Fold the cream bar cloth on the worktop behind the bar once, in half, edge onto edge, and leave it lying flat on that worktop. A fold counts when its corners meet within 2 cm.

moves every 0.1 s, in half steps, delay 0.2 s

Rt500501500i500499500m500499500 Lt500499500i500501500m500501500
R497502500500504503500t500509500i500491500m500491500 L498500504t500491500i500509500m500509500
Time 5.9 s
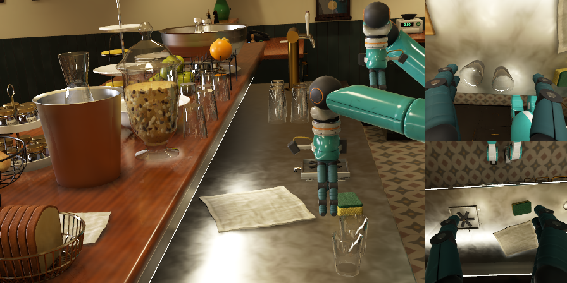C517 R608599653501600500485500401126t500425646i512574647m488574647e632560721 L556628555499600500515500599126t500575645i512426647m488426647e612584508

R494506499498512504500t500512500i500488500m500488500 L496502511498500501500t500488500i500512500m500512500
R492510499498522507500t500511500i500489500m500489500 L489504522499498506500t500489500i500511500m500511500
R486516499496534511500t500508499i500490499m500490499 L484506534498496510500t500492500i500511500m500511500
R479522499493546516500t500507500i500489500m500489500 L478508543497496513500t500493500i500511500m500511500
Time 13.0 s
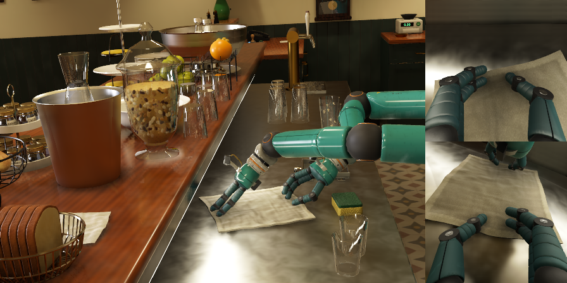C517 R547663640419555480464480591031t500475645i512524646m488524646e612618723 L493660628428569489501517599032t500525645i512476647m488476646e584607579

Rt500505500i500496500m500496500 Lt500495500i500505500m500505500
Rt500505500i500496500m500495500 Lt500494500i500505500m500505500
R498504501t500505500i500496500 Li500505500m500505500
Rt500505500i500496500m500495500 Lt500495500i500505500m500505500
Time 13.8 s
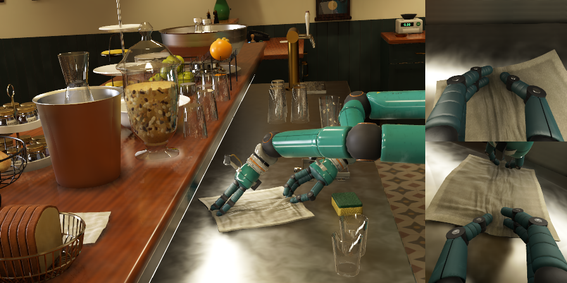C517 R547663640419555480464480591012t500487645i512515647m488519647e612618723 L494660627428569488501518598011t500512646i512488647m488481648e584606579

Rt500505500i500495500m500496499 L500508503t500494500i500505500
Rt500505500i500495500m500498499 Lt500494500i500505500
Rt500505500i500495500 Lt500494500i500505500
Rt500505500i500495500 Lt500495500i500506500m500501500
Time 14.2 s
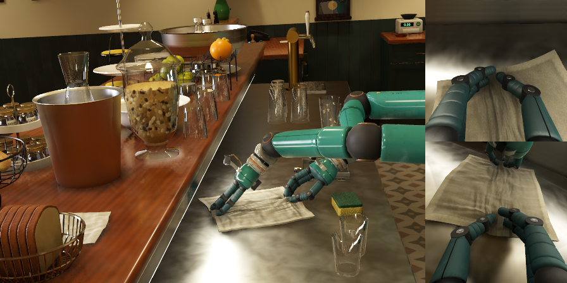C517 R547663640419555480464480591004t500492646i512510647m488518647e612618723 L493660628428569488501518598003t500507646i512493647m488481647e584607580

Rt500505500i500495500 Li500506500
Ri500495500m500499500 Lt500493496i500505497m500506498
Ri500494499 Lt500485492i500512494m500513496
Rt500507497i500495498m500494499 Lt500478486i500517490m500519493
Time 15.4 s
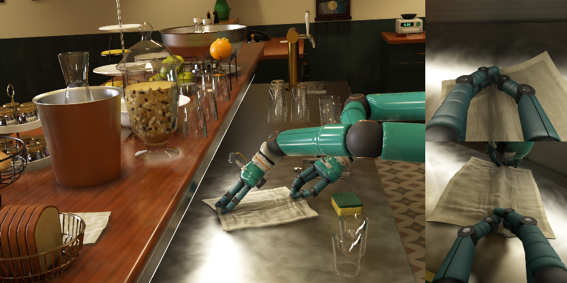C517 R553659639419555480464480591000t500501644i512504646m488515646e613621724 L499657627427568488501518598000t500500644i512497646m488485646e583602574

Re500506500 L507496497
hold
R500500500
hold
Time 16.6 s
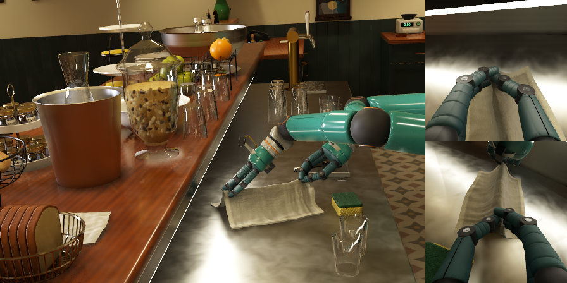C517 R557644636421558478460480590000t500501644i512504646m488515646e612619722 L502642623425565488501519598000t500500644i512497646m488486646e584593567

R505438483501496494500e490458485 L503440482500502497500
R504458489502498496500 L501458486499502496500
R502474493502498499500 L500474490500500497500
R501496492 L501496489
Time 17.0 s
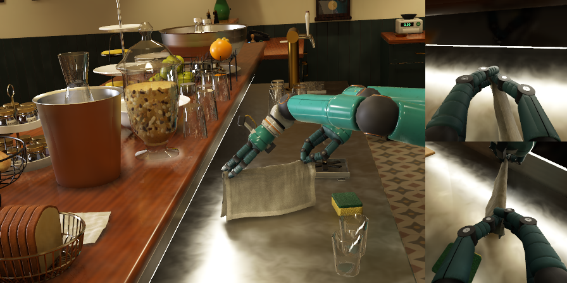C517 R558631633424561476457481588000t500501644i512504646m488515646e610610719 L503628619426566490503518598000t500500644i512497646m488486646e586586562

R501512486 L501512486
R504524471 L504526471
R508530455 L508532455
R510532443 L510532443500500497500
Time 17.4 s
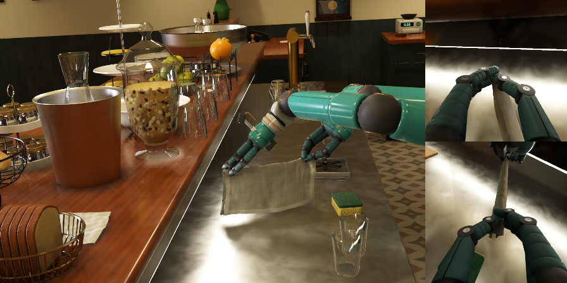C517 R558632629425561476456481588000t500501644i512504646m488515646e608611716 L504630615426567490503518598000t500500644i512497646m488486646e586586558

R512532436e476512439 L510532436
R514532432e478510435 L511532432502500496500
R513532433e481516435 L511532432502500496500
R512540439e486524442 L511540437499500496500
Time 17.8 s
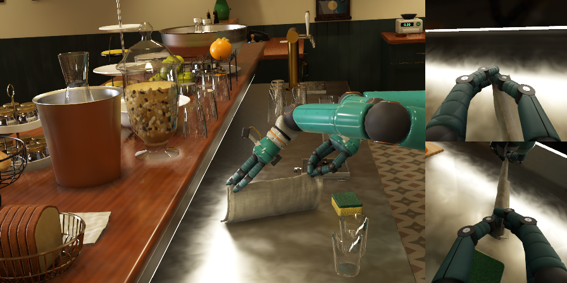C517 R561640615425561476456481588000t500501644i512504646m488515646e603614703 L506637602427568490503517598000t500500644i512497646m488486646e588588545

R510550446e492546445 L510550446499500496500
R509556451e498562450 L507554451501500494500
R509558454e505570452 L506558454501500494500
R507552458e509564457 L507552458502500496500
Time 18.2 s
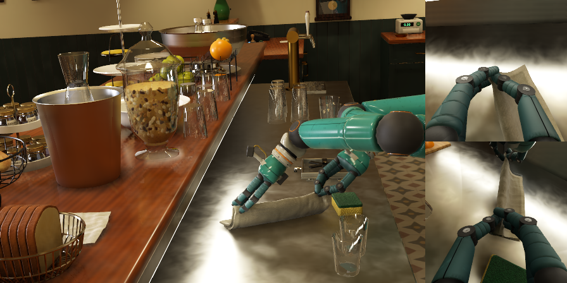C517 R563650603425561476456481588000t500501644i512504646m488515646e601624691 L509648589430571491504517598000t500500644i512497646m488486646e590591534

R507546464 L508546462502500496500
R505534475 L504534473500500497500
R505522483 L502522483
L502510493
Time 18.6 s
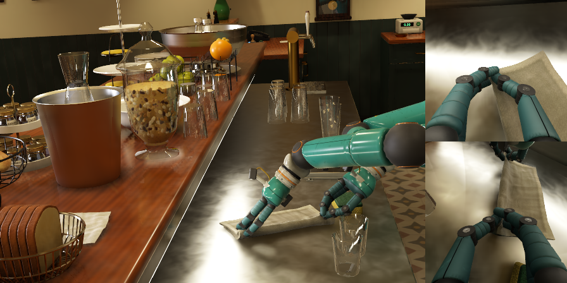C517 R565660595425561476456481588000t500501644i512504646m488515646e603634683 L510657581432572491504516599000t500500644i512497646m488486646e592595529

L500502497
R500500500
hold
R500498500
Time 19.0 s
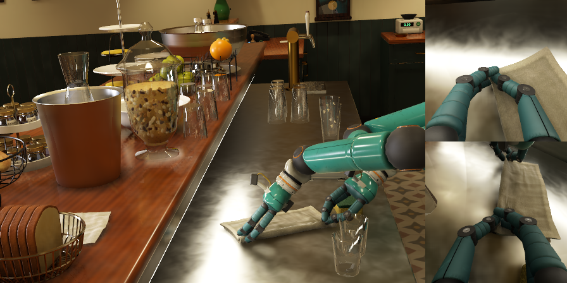C517 R565661594425561476456481588000t500501644i512504646m488515646e603635682 L510659580432573491504516599000t500500644i512497646m488486646e592595528

R501492502 L500492500
R500482503500498500500 L502482499498498504500
R499466506500496500500 L503466497498498510500
R499450508498494501500 L503450497499496514500
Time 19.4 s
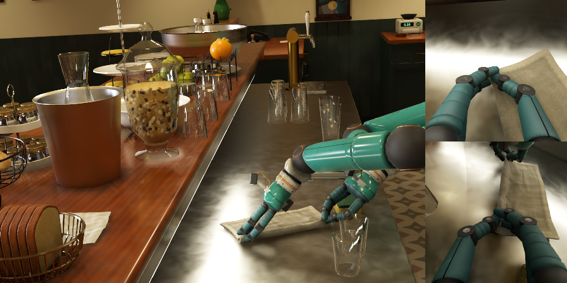C517 R565659594425561475456481588000t500501644i512504646m488515646e603634682 L511657580431572490504517598000t500500644i512497646m488486646e593595528

R500434510498492504500e492462522 L505436496498494517500
R501424514498488504500e491454528 L505426493498494517500
R499420518498486504500e495456532 L507420492499492514500e513466494
R499424518498484504500e499464537 L507424492498490510500
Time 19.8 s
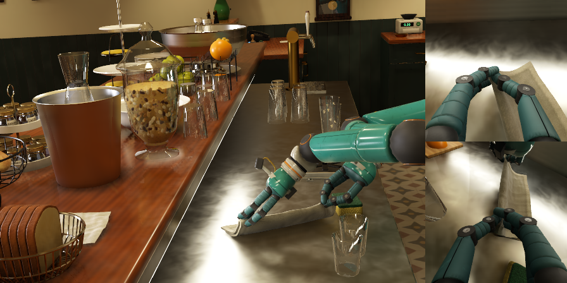C517 R565645596425559470450481585000t500501644i512504646m488515646e601626687 L511643579423563487498518598000t500500644i512497646m488486646e595591525

R498432517498486504500e501466533 L505432493498492504500
R497446515498488504500e501474527 L505446493498494501500
R499460511498490504500e502482522 L503462495498494501500
R501478507 L502478496
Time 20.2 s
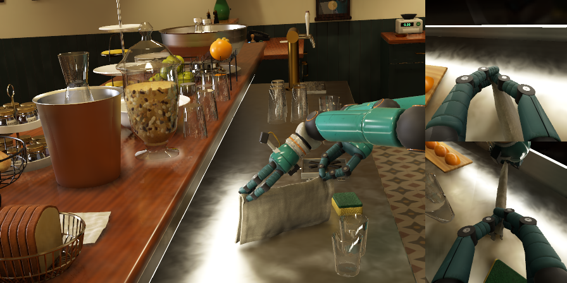C517 R564631600427556461442481579000t500501644i512504646m488515646e601619694 L513628577422559481491519598000t500500644i512497646m488486646e597584525

R498494507500498500500 L498494504
R494510512 L495510509
R489522524 L489524522
R485528535 L484528534
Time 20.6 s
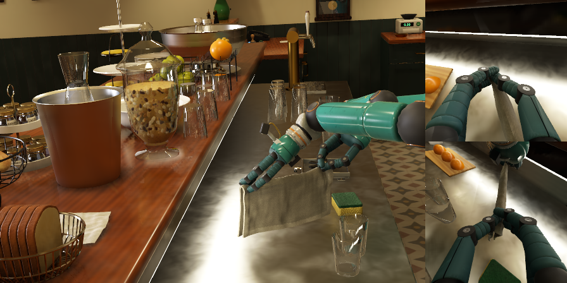C517 R564629602428556459440480578000t500501644i512503646m488515646e602619697 L513626578422559480490520598000t500500644i512497646m488486646e597583527

R480530545 L478530546
R474528554e521518558 L474530554
R474528557e524512561 L474528557
R475530559 L476530556501500502500
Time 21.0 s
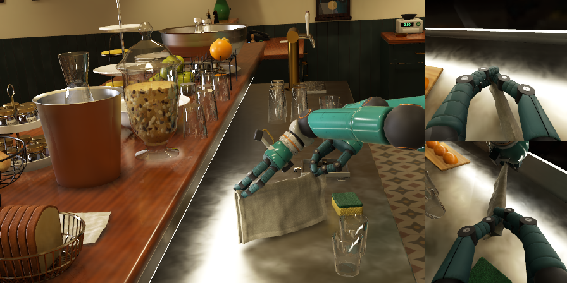C517 R559635611428556459440480578000t500501644i512503646m488515646e605623707 L508633587422559480490520597000t500500644i512497646m488486646e591587536

R476534556 L476534553
R476536550 L475536551
R478544546 L478546546
R481550544 L482552541
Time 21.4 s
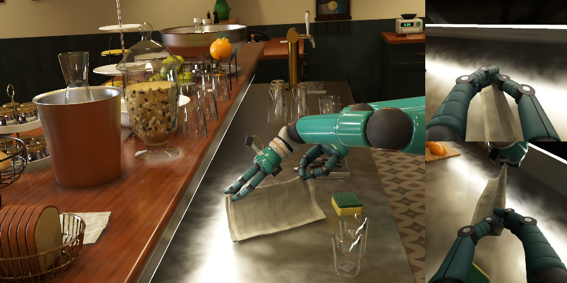C517 R554642623428556459440480578000t500501644i512503646m488515646e611628718 L503640599422559480489519598000t500500644i512497646m488486646e586592548

R483554539e528524534 L483554537
R483554537e525522528 L483552537
R484548534e523520525 L485548533
R488544530e522518521 L487542529
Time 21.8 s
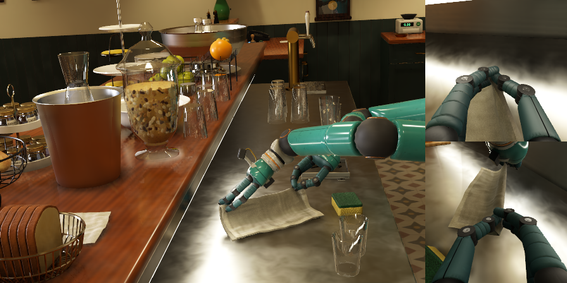C517 R550654632428556459440480578000t500501644i512503646m488515646e616633725 L499652608422559480489519598000t500500644i512497646m488486646e583599559

R492530522e515510516 L491530520
R493516513 L494518512
R497510505 L498510504
hold
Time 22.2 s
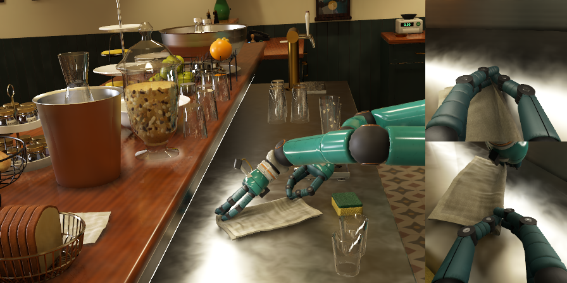C517 R547661637428556459440480578000t500501644i512503646m488515646e620636729 L497659613422559480489519598000t500500644i512497646m488485646e582604565

hold
hold
R500498503t500518489i500484492 L500500503t500482489m500515494
R498498504t500509493i500491494m500490496 L497500505t500491493i500509495m500510496
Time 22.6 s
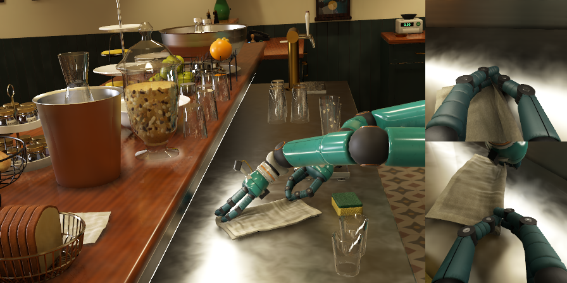C517 R547661637428556459440480578000t500501644i512503646m488515646e620636729 L497659613422559480490519598000t500500644i512497646m488485646e582605565

R496500508t500492499i500505499m500498499 L495500509t500507499i500495499m500502499
R494500512t500482501i500514500m500504501 L494502512t500519501i500486500m500496501
R492500519t500481502i500515501m500506502 L493502516t500519502i500485501m500494502
R490498523t500484502 L490500523t500517502m500493501
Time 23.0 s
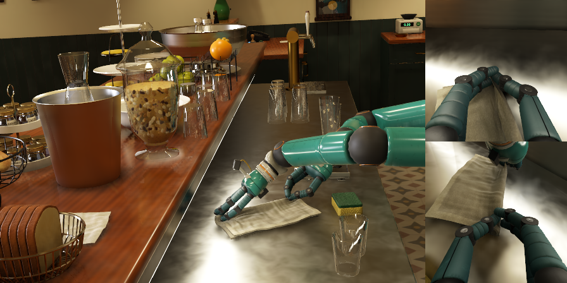C517 R546661639428556459440480578000t500494644i512507645m488514645e621636730 L496659615422559480490519598000t500506644i512493645m488486645e582605567

R489500524t500493501 L489500524t500507501m500495501
R489500524t500498500i500502500m500501500 L490498526t500501500m500497500
R497492525 L497492525
R509484524 L509482521500500500500
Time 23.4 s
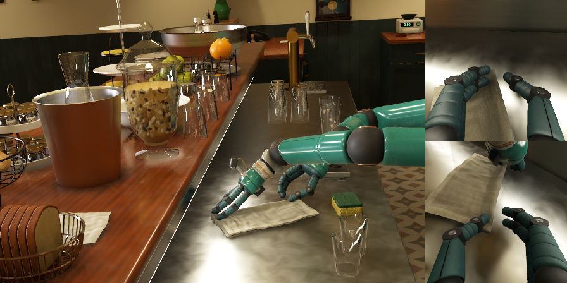C517 R544661644428556459440480578022t500479646i512519647m488519647e623634733 L493659620422559480489519598024t500521646i512482647m488479647e583607574

R529472513 L530470512m500502500
R541460506e512472521 L542460502
R537446504e508462519 L537446498
R525440505e504460515 L526440497
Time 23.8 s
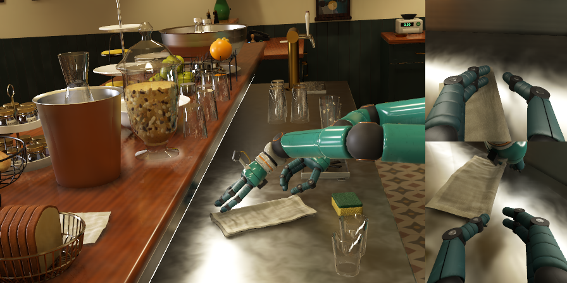C517 R549655647428556459440480578022t500480646i512519647m488519647e626630737 L499653623422559480490519598023t500520646i512482647m488480647e583602573

R516444507 L519442498e506456488
R511452507 L514454499
R505464503 L507468499
R503480503 L503480500
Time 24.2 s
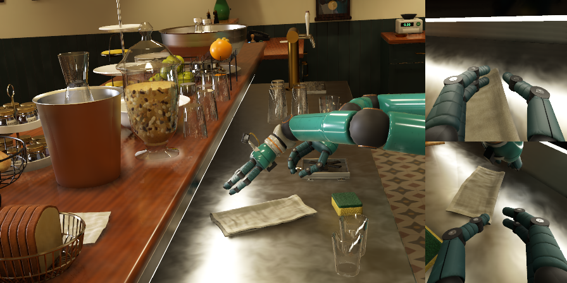C517 R554643649428556459440480578022t500480646i512519647m488519647e626622740 L504641623422559480490519598022t500520646i512482647m488480647e584594569

R501490502 L502490499
hold
L500500500
hold
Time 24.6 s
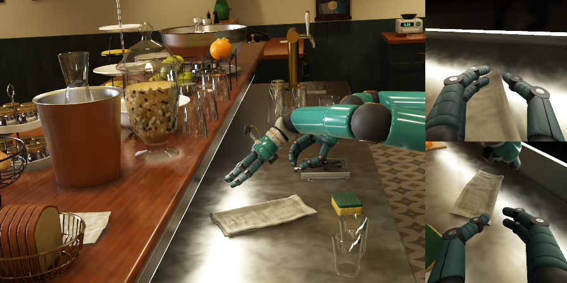C517 R554640649428556459440480578022t500480646i512519647m488519647e626621740 L504638622422559480490519598022t500520646i512482647m488480647e584592569

hold
hold
hold
hold
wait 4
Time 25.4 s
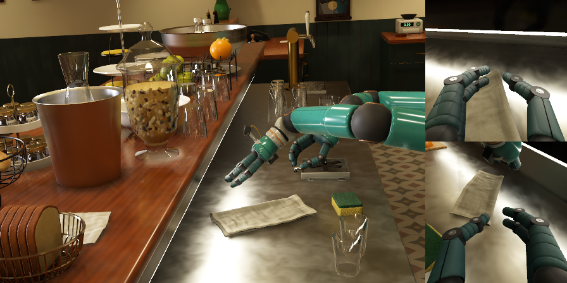C517 R554640649428556459440480578022t500480646i512519647m488519647e626621740 L504638623422559480490519598022t500520646i512482647m488480647e584592569

hold
hold
hold
hold
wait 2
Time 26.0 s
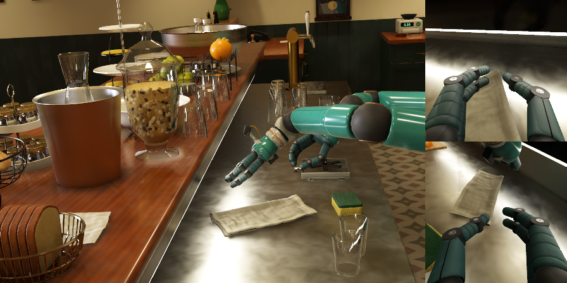C517 R554640649428556459440480578022t500480646i512519647m488519647e626621740 L504638623422559480490519598022t500520646i512482647m488480647e584592569

done
